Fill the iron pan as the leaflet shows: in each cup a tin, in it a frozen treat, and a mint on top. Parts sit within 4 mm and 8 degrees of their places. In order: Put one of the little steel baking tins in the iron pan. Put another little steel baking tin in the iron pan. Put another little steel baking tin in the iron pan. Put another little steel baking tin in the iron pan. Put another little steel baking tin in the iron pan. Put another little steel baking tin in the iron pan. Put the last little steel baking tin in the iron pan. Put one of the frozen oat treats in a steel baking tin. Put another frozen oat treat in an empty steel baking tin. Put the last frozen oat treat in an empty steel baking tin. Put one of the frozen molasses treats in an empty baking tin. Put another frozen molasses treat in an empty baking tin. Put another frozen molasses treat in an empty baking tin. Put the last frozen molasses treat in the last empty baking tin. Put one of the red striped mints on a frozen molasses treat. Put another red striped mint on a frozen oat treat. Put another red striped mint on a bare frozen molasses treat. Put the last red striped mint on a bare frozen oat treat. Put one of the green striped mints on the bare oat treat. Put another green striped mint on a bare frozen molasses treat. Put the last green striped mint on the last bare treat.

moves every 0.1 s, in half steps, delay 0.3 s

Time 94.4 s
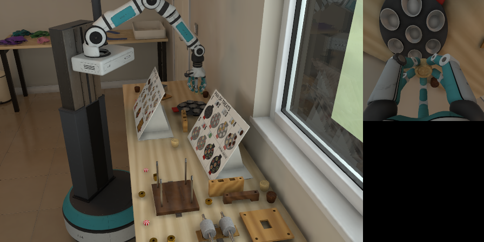C527 R527706753499600500515500599035t500475646i524492646m515521646r484521646l476492646e458567737

hold
hold
hold
hold
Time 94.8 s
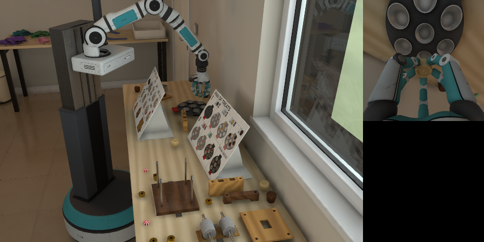C527 R531711749500600500515500599035t500475646i524492646m516521646r485521646l476492646e462574734

hold
hold
R494496501
Ri492503497m495494497l506501498
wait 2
R498508498
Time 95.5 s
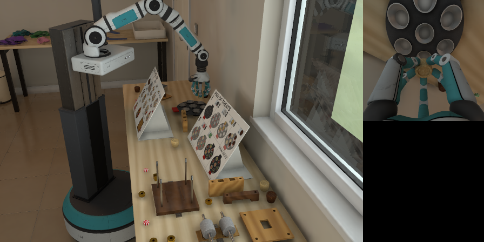C527 R531711749500600500515500599035t500475646i524491646m516521646r485521646l476492646e462573734

R498518498t500505498r504494498
R498532500
R498540500
R496540501
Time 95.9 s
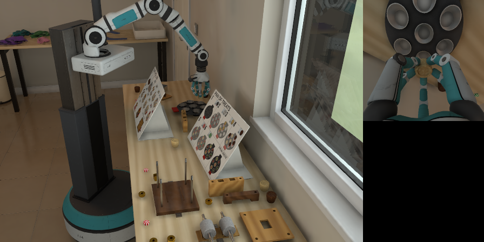C527 R531711749500600500515500599035t500475646i524492646m516521646r485521646l476492646e462574735

R498530500t500504498i495502497m497495497r503495497l505502498
R498520498t500501499i498501499m499498499r501498499l502501499
R498510498t500499500i501500500m500501500r500501500l499500500
R498504498m500501500r500501500
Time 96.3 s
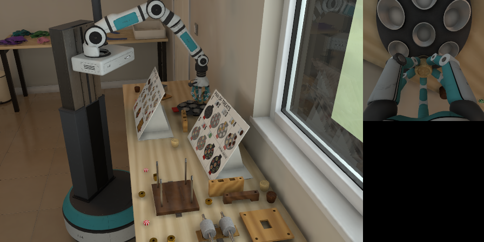C527 R531719750500600500515500599036t500475646i524492646m515521646r484521647l476492646e465580735

R498500500t500499500i501500500m501501500r500501500l499500500
Rt500499500r499501500
Rt500497500i503499500m502502500r498502500l497499500
R498498498t500496500i503499500m502503500r498503500l496499500
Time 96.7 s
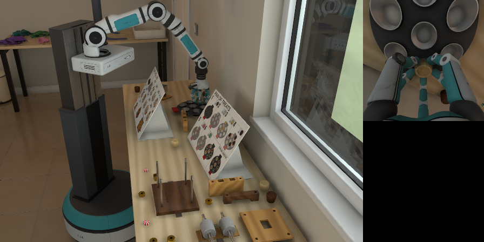C527 R531723750500600500515500599038t500474646i525492647m516522647r484522647l474491647e466582735

Rt500497500i503499500l497499500
R498496498t500498500i502499500
R497484496i502500500
R495468493t500498500i502499500m501501500r499501499l498500500
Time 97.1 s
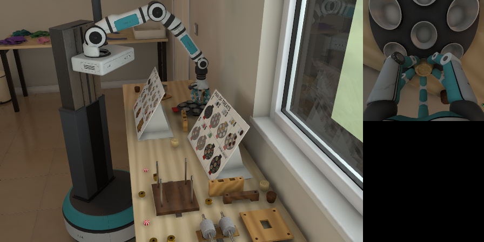C527 R531723750500600500515500599043t500471646i527491647m518524647r482524647l472491647e466583735

R491446475t500495500i505499500m503504500r497504499l495499500
R486430456t500492500i508498500m505506500r496506500l492498500
R480422435t500490500i510497500m506508500r494508500l490497500
R475426421t500489500i511496500m507509500r494509500l489496500
